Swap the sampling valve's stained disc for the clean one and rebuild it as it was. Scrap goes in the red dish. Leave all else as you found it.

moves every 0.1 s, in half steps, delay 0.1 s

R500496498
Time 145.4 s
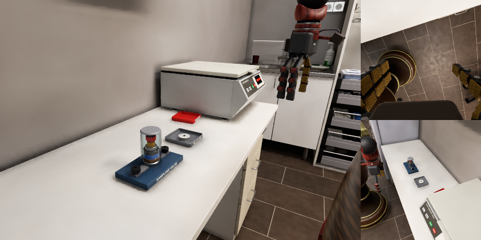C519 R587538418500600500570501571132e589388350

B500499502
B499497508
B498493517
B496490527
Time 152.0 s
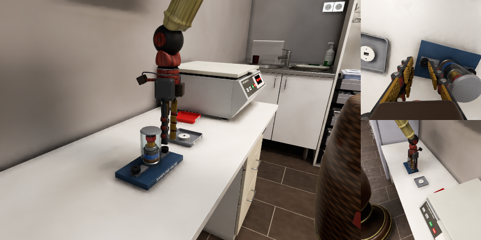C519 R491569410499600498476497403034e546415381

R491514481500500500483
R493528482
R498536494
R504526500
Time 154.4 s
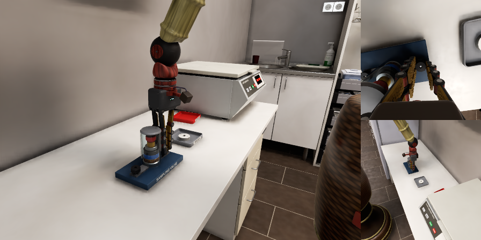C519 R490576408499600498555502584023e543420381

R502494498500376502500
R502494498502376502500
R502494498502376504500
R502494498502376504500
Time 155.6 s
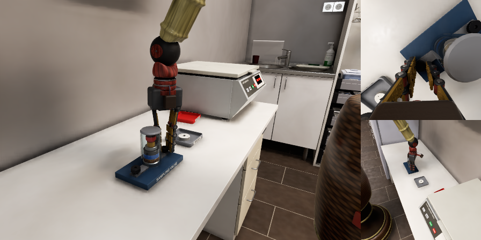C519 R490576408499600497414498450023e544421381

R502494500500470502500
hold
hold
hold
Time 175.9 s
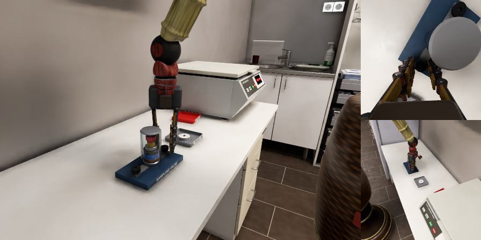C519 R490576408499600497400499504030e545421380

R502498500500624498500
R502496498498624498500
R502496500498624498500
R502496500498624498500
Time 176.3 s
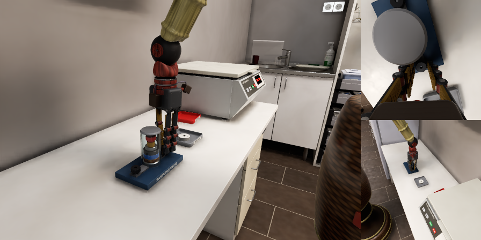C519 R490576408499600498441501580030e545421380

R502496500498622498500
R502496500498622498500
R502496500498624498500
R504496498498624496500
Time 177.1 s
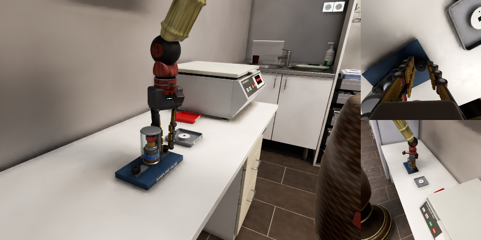C519 R490576408499600498591502541030e545420380

R502496500498624498500
R504496498498624498500
R502496498498624498500
R502496500500624498500
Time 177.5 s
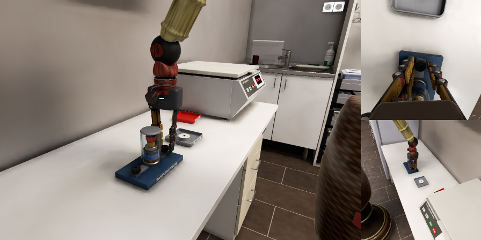C519 R490576408499600497589500454030e545420380

R502496500500624498500
R502496498498622498488
R502496498498622498500
R504496500498616498500
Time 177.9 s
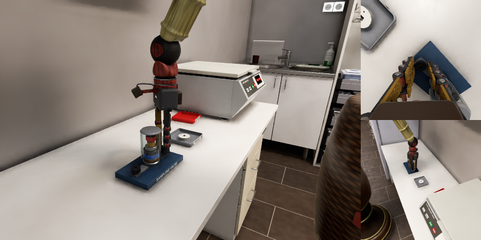C519 R490576408499600497520498402030e544420380

R502496500500574498500
R502496500500530500500
hold
hold
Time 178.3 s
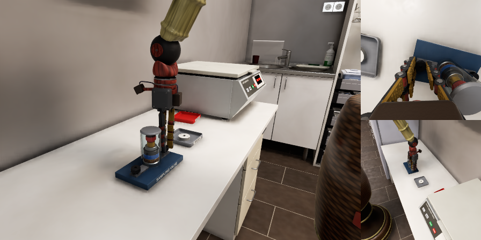C519 R490576408499600497476497403024e544420380

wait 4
R504498498
hold
hold
R504498498500450500500
R504498498502400502500
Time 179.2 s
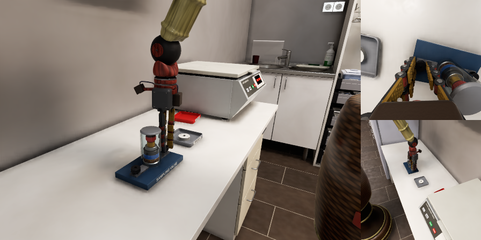C519 R490576408499600498479497402023e544420380

R504498498502376502500
R504498498502376502500
R504498500500376502500
R504498500500376504500
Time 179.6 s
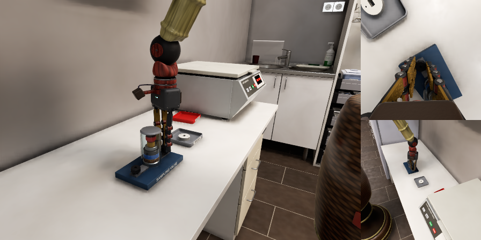C519 R490576408499600498561499421023e544420380

R504498498500376504500
R504496498502376502500
R504496498502376502500
R504496498502376502500
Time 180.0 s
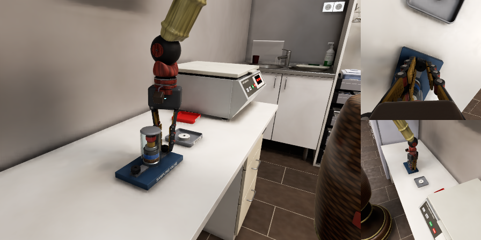C519 R490576408499600498600501499023e545420380

R504496498500376502500
R504496498500376502500
R504496498500376504500
R502494498500376504500
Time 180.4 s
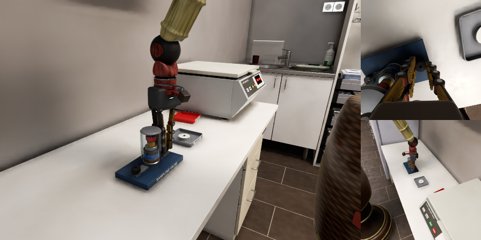C519 R490576408499600498564502577023e545420380

R502492498502376502500
R502492498502376502500
R504490498502376502500
R504490498500384502500
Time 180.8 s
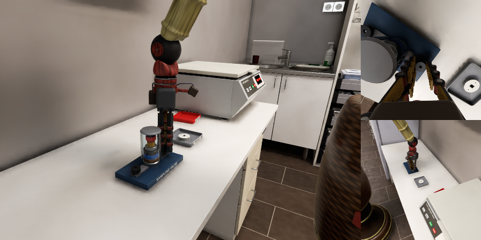C519 R490575408499600498480502598023e545420380

R502492498500426502500
R502494498500470500500
hold
hold
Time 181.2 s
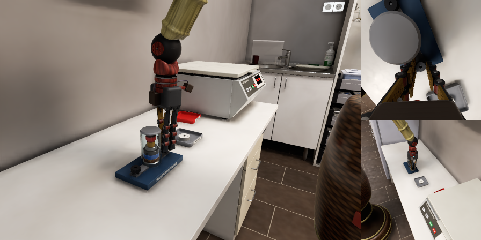C519 R490575408499600498439501579023e546420380

R502486498
R506476498500508500500
R518470497500540500500
R534474496500576500500
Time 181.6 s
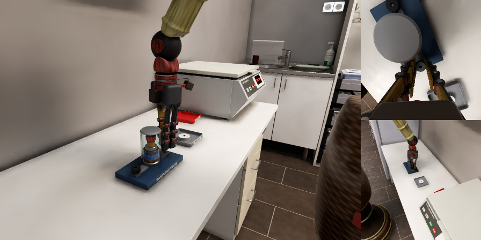C519 R490572407499600498443501582023e546418379

R554486495500594498500
R568498494500596498500
R578510491500596496500
R578518491500596498500
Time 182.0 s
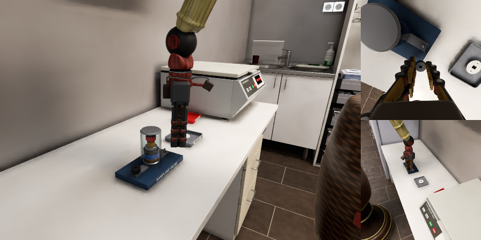C519 R502571406499600499505501600023e552413379

R572528492500596498500
R560534494500596498500
R540536496502596498500
R522534497502590498500
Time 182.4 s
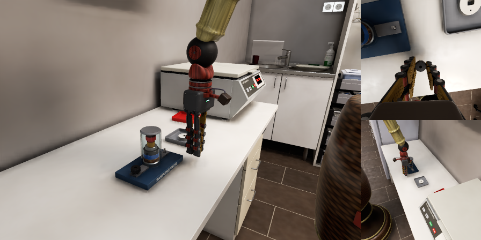C519 R516577405500600499568501573023e555413380

R510528497502556500500
R506518498500522502511
R502506500500504502500
hold
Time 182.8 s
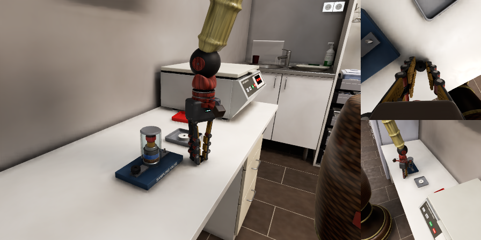C519 R517583405500600500589500546023e553417382

hold
hold
hold
hold
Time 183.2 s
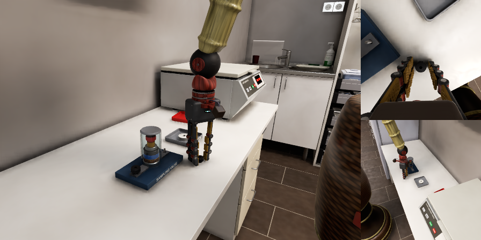C519 R517583405500600500589500546034e553418382

hold
R502480498
R500462494500506500500
R487448477500538500500
R473450454502572500500
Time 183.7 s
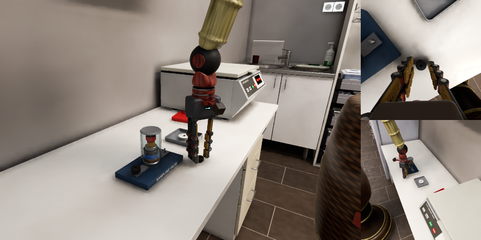C519 R517580404500600500590500544034e555415381

R453460427502592500500
R440476406500596500500
R432486398500596500500
R430492400500596502500
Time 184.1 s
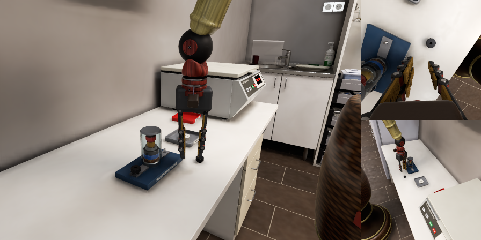C519 R508572391501600501599500487034e553410370

R420494409500596502500
R413494425500596502500
R404494470500596502500
R401494516500596504500
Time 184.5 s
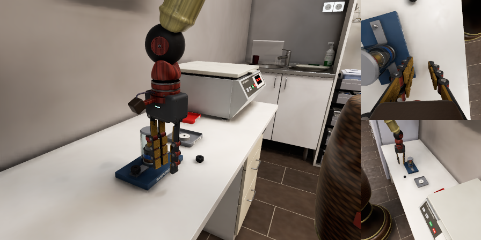C519 R491571372502600502568500427034e545413358

R418494539500596504500
R444492538502588504500
R475492520502556504500
R494494504
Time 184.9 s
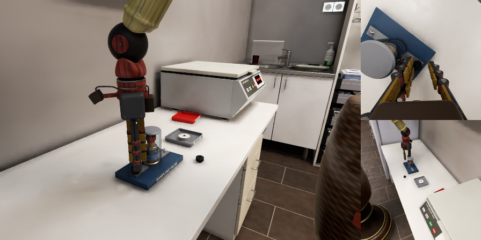C519 R473571377502600502508502400034e537420360

hold
R502496500
R502498500500500500500
hold
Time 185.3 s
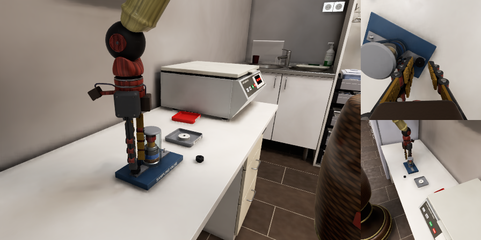C519 R472570378501600502499502400034e537420360

R502500502
R504506504
R504518504500500500482
R504530502
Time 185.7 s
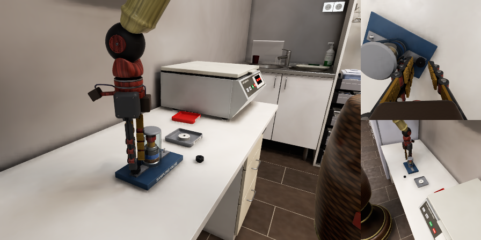C519 R472571378502600502498502400034e537421360

R502526500
R502512498
R502498498
hold
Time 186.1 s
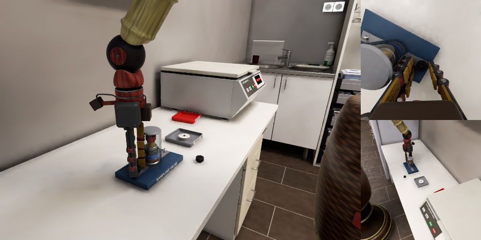C519 R472577379502600502498502400034e535424361

hold
hold
hold
hold
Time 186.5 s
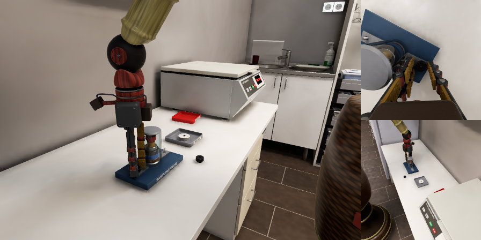C519 R473577378502600502498502400028e535424361

hold
R502496500500452500500
R502496500500402498492
R502496500500376498500
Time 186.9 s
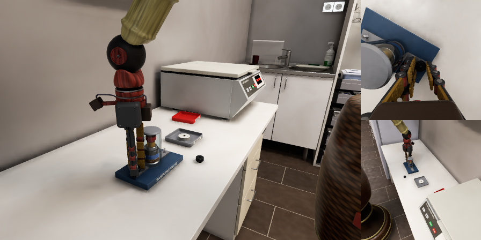C519 R473577378502600502510502400023e535424361

R502496500498376496500
R502496500498376496500
R502496500498376496500
R502496500498376496500
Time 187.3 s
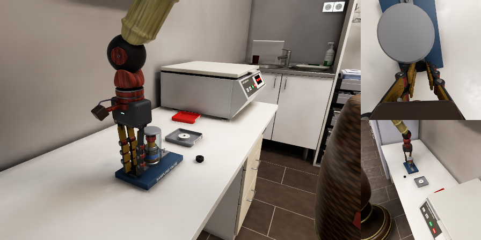C519 R473577378501600502583500445023e535424361

R502496500498376496500
R502496500500376496500
R502496500500376496500
R502496500500376494500
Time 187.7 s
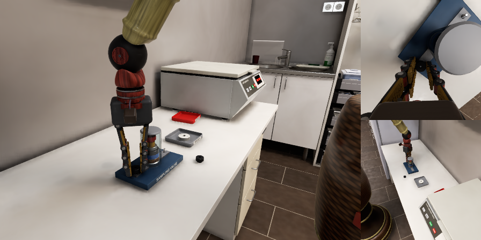C519 R473577378501600502595499531023e535424361

R502496500500376494500
R502496498500376496500
R502496498500376496500
R504496498500376496500
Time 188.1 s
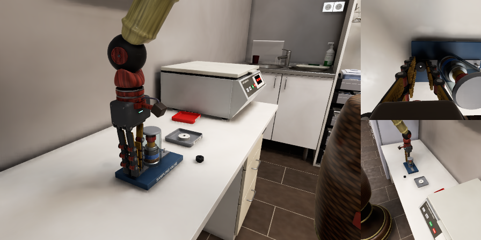C519 R472577378501600502536498593023e535424361

R504496500500376496500
R504496500498376496500
R504496500498376496500
R504496500500376496500
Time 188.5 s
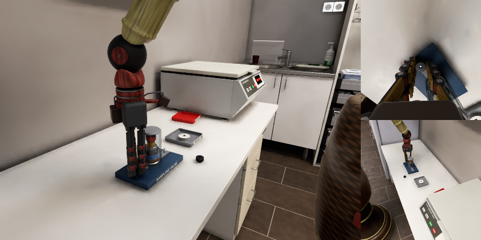C519 R472576378501600502449499586023e534423361

R504496500500376496500
R504494500500376496500
R504494500500378496500
R504494500500376494500
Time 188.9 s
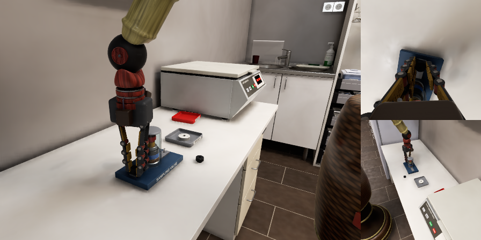C519 R472576378500600502401500514023e534423361

R504494500500376494510
R504494500500376496507
R504494500500384496500
R504496500500426496500
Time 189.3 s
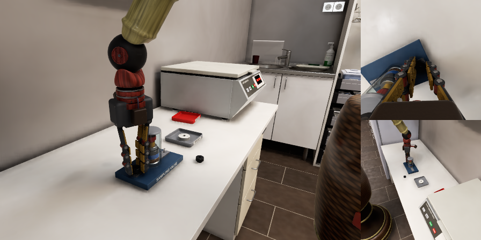C519 R472576378501600502427502432023e534423361

R502496500500472498500
hold
R502496500500500500500
hold
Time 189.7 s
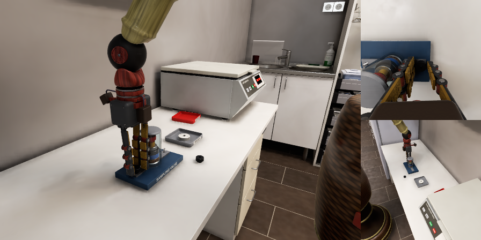C519 R473576378501600502453502412030e534423361

hold
R502496498502550502500
R502496498502600502500
R502496498502622504500
R502496500500624504500
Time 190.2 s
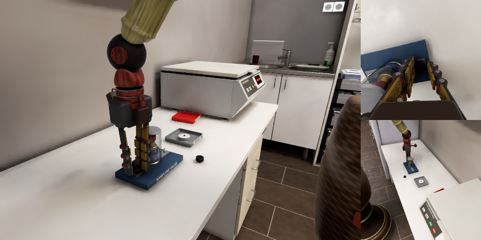C519 R473576378502600502426503433030e534423361

R502496500500624504500
R502496500502624504500
R502496500502624504500
R502496498502624504500
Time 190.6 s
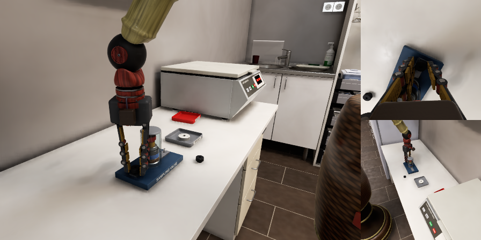C519 R473576378501600502401501516030e534423361

R502496500502624504500
R504496500500622502500
R502496500500622504500
R502496500502624504500
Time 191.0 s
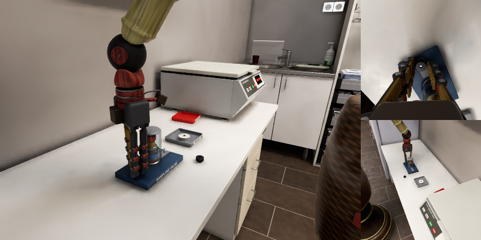C519 R473576378501600502450499587030e535423361

R502496498502624504500
R502496498502624504500
R502496498500624504500
R502496500500624504500
